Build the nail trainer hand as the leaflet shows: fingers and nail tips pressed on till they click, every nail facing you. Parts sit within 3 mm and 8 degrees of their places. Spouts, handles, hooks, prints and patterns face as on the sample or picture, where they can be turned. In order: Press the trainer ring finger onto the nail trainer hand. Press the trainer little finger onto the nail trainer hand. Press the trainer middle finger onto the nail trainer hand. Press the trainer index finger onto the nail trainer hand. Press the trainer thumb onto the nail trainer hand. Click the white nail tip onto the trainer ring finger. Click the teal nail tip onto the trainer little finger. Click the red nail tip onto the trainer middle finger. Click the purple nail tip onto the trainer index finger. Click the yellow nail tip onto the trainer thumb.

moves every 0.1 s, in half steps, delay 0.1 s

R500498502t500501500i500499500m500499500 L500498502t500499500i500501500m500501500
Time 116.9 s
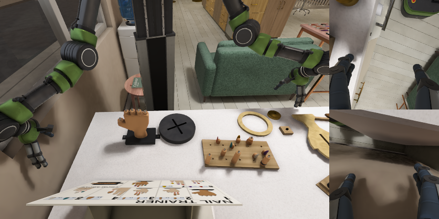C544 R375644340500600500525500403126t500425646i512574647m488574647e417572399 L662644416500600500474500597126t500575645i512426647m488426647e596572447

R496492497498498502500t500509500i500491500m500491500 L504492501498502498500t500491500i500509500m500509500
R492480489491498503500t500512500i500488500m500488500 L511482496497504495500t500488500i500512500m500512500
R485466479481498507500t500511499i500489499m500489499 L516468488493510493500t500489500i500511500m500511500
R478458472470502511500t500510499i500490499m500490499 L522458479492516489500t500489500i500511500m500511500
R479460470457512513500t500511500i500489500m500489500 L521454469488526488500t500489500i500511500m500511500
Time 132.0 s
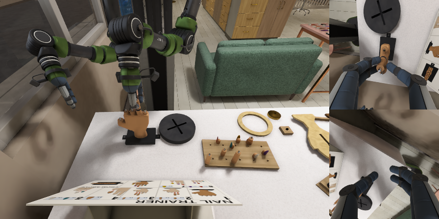C544 R404609370512598483445521581026t500478646i512521647m488521647e443592452 L474599356499599512500512401015t500515643i512484646m488481646e519574434

L501490504t500504502i500496501m500499501
L500476500498500500500t500503501i500500501m500501500
L500458498i500501500
L502444498m500501500
L517446497500498502500
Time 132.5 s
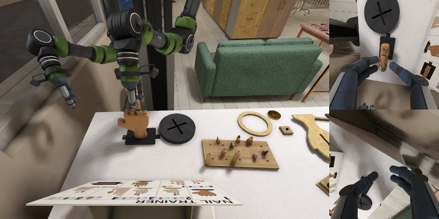C544 R404609371512598483445521581026t500478646i512521647m488521647e443592452 L474594356499599511500511401024t500520645i512480647m488480646e518574433

L542458491500496500500
L572484479498494500500
L596508471498492498500
L613534464498490498500
L624550459498488498500
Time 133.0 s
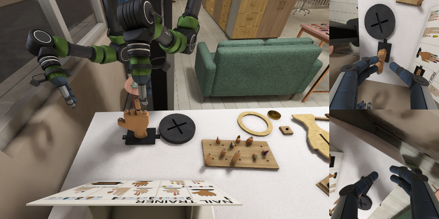C544 R404609371512598483445521581026t500478646i512521647m488521647e443592452 L486590352499599510504510401024t500521645i512480646m488480647e521573430

L630560458496488497500
L632564461494488497500
L632566461494488499500
L632566463494488499500
L631566465494488499500
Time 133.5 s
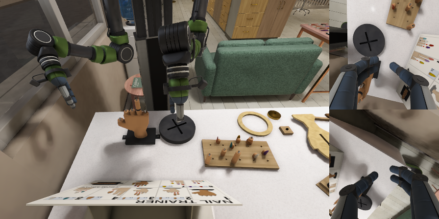C544 R404609370512598483445521581026t500478646i512521647m488521647e443592452 L512602342499600508513508401024t500521645i512480646m488480647e533577432

L633568467492488499500
L631568467492490497500
L626568470492490499500
L618566473492490499500
L607564479492490499500
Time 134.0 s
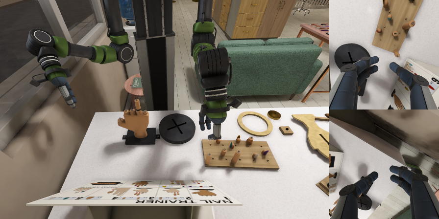C544 R404609370512598483445521581026t500478646i512521647m488521647e443592452 L539617335499600504520504402024t500521645i512480646m488480647e543580434

L588560484492492499500
L567556489494494499500
L546548493
L525540496496498499500
L512526500
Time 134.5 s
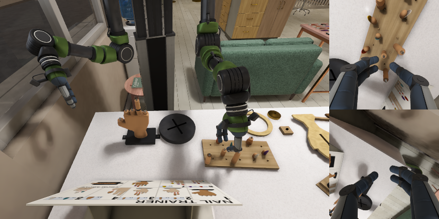C544 R404609371512598483445521581026t500478646i512521647m488521647e443592452 L555629331500600500525500403024t500521645i512480646m488480646e549580435

L504514503
hold
hold
L500502502
L499510504502500500500
L499522504
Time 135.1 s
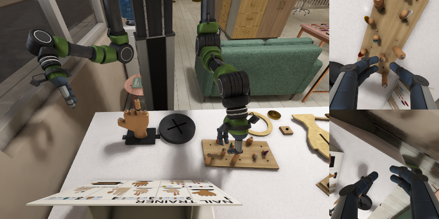C544 R404609371512598483445521581026t500478646i512521647m488521647e443592452 L556632331500600499525499403024t500521645i512480646m488480647e550581435

L499532504502498500500
L499536504
L499536504
L502530502
L502520502
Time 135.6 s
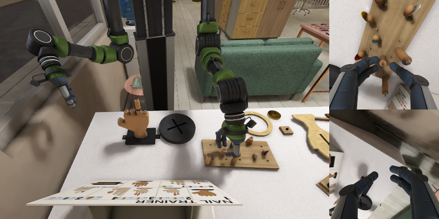C544 R404609370512598483445521581026t500478646i512521647m488521647e443592452 L555638331500600500526500404024t500521645i512480646m488480647e549580435

L502510502
hold
hold
hold
hold
Lt500496500i500505500m500505500
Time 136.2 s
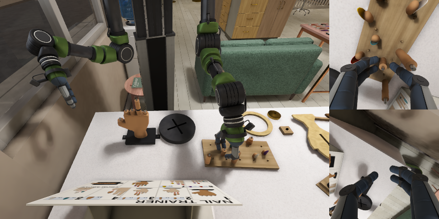C544 R404609371512598483445521581026t500478646i512521647m488521647e443592452 L555641331500600500526500404024t500521645i512480646m488480647e549580435

hold
Lt500496500m500505500
Lt500496500i500505500m500505500
Lt500496500i500505500m500505500
Lt500496500i500505500m500505500
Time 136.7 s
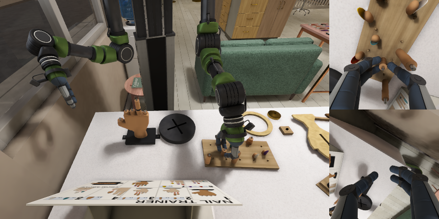C544 R404609371512598483445521581026t500478646i512521647m488521647e443592452 L555641331500600500526500404012t500515645i512486647m488486647e549580435

Lt500501500i500505500m500505500
Lt500495498i500504498m500504498
Lt500482492i500512494m500512494
Lt500472484i500520490m500519490
L502490502t500470482i500523488m500522488
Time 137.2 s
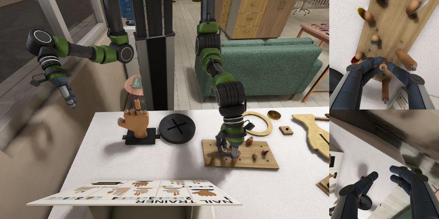C544 R404609371512598483445521581026t500478646i512521647m488521647e443592452 L555641331500600500526500404005t500512645i512490646m488490646e549580435

L502478502t500473483m500523488
L498462502t500474485i500524488
L493446503500502500500
L476434508502504498500
L455428513504508499500
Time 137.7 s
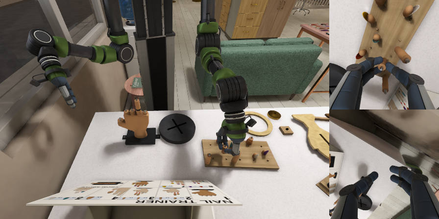C544 R404609371512598483445521581026t500478646i512521647m488521647e443592452 L555635331500600500526500403003t500510643i512490646m488490646e549581435

L428424521504512499500
L404422527504516499500
L387418532506518501500
L378418537506520501500
L376416541506520501500
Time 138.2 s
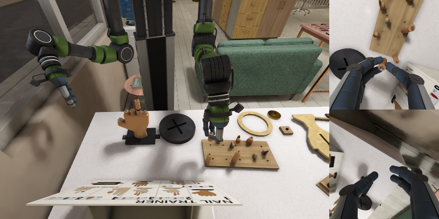C544 R404609371512598483445520581026t500478646i512521647m488521647e443592452 L538619336501600503516503401003t500510643i512490646m488490646e545581436

L374418542504520501500
L373418544504520501500
L375420547504520501500
L375420548504520501500
L375422548504522503500
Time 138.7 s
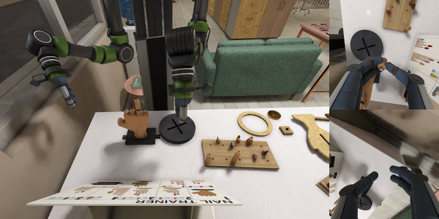C544 R404609370512598483445520581026t500478646i512521647m488521647e443592452 L511602344502600505502505400003t500510643i512490646m488490646e535579435

L379426549504522503500t500475486i500524487
L384432550502520502500
L397448546502518502500
L412470540502516502500
L436500530502512502500
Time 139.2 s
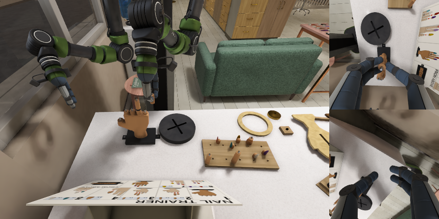C544 R404609370512598483445521581026t500478646i512521647m488521647e443592452 L487588354502600506487507401003t500510643i512490646m488490646e524576433

L465528519
L486548510
L499556506
L501548504
L502538502
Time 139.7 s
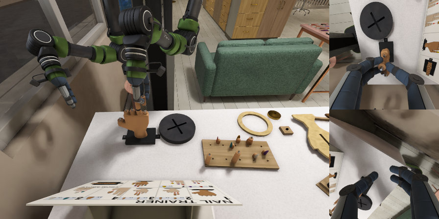C544 R404609370512598483445521581026t500478646i512521647m488521647e443592452 L480595357502600507483507402003t500510643i512490646m488490646e522577436

L500522502
L500510502
hold
Lt500476487i500525487m500524487
hold
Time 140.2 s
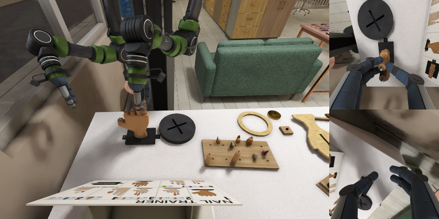C544 R404609371512598483445521581026t500478646i512521647m488521647e443592452 L480599357501600507483507402003t500510643i512490646m488490646e523578437

L502500502
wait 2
L502502502502500498500
L502504502507500497500
L502508502509500497500
L502512502
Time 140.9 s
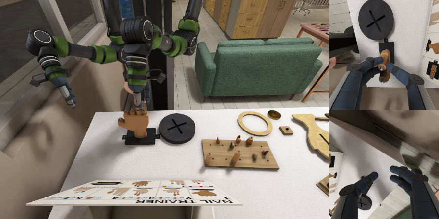C544 R404609371512598483445521581026t500478646i512521647m488521647e443592452 L480600357502600509483509402003t500511643i512490646m488490646e523578437

L502514502
L502514502
L502514502
L502512502
L502514502
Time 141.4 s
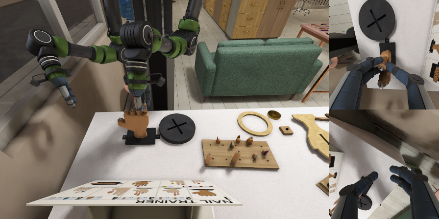C544 R404609371512598483445521581026t500478646i512521647m488521647e443592452 L480603357503599511483512402003t500511643i512490646m488490646e523577437

L502514502
L502514502
L501516504
L501520504
L501524504
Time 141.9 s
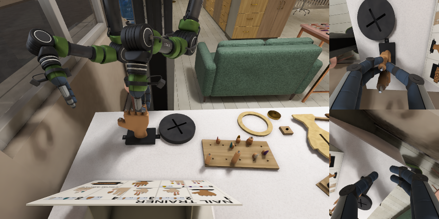C544 R404609371512598483445521581026t500478646i512521647m488521647e443592452 L480605357502599511483511402003t500510643i512490646m488490645e523578437

L502528502
L502532502t500474485i500523489m500522489
L502536502
L501540504
L500500498500500500500
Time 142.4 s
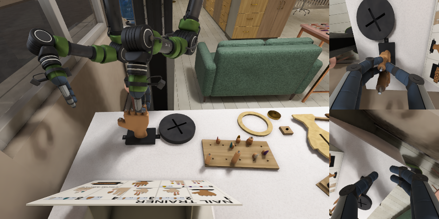C544 R404609371512598483445521581026t500478646i512521647m488521647e443592452 L480605356502599510483510402003t500509642i512489646m488490645e523577437

L500500498
hold
hold
hold
hold
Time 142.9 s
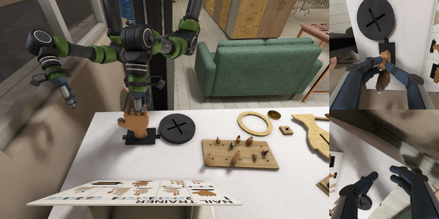C544 R404609371512598483445521581026t500478646i512521647m488521647e443592452 L480605356502599511483511402003t500509643i512489646m488489646e523578437

L500500500
L500496500
L500494500
hold
hold
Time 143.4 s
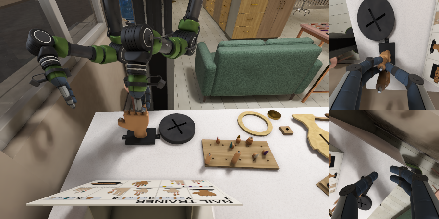C544 R404609370512598483445521581026t500478646i512521647m488521647e443592452 L480605356502599511483511402003t500509643i512489646m488489646e523578437

L502498502500500500500
hold
hold
hold
L502498502
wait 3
Lt500476486i500523488
Lt500488494i500512495m500511495
Lt500501500i500500501m500500501
Lt500501500i500499500m500498500
Lt500502500i500498500m500497500
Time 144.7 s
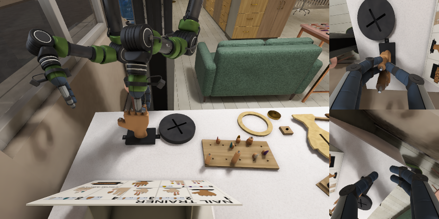C544 R404609371512598483445521581026t500478646i512521647m488521647e443592452 L480604356503599511483511402005t500511643i512488647m488489646e523578437

Lt500503499i500497499m500497499
Lt500507501i500493500m500494500
Li500492500m500493501
Lt500505502i500493500m500492501
Lt500503501i500497500
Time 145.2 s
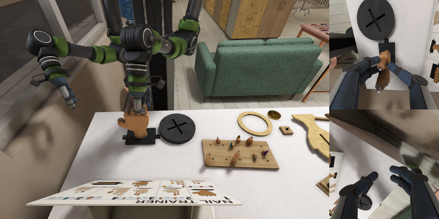C544 R404609370512598483445521581026t500478646i512521647m488521647e443592452 L480605356503599511483511402018t500517644i512482646m488483646e523578437

Lt500502501i500501500m500499500
L502490502i500501500m500501500
L500478500i500501500m500502500
L500460498498500502500
L502446498
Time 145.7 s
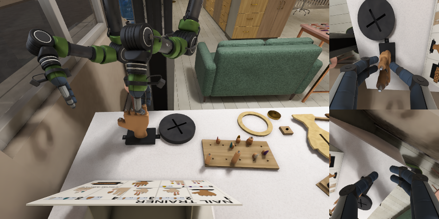C544 R404609371512598483445521581026t500478646i512521647m488521647e443592452 L480603356503599511483511402024t500521645i512480646m488479647e523577437

L518448499498494500500
L545460495500486498500
L577482486501478496500
L601502474501470496500
L618520462501464496500
